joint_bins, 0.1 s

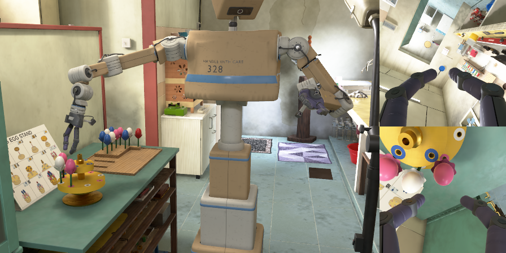R joints 57 62 -56 61 -69 -24 28, 438 -601 253, 24 -19 -95, 63 78 0, 50, tips 0 -34 146, 0 33 147. L joints 7 40 -24 128 25 -48 -33, 517 327 467, 99 4 -13, -10 85 -52, 16, tips 0 16 146, 0 -16 147. Torso joints 693. Base. Camera 1782 225 691, -95 -23 -23, -23 97 -1

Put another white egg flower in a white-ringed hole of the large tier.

122 133 129 136 134 131 126 103 128 128 128 128 128 128 128 128 128 128 128 128 128 32 128 128 128 128 128 128 128 128 128 128
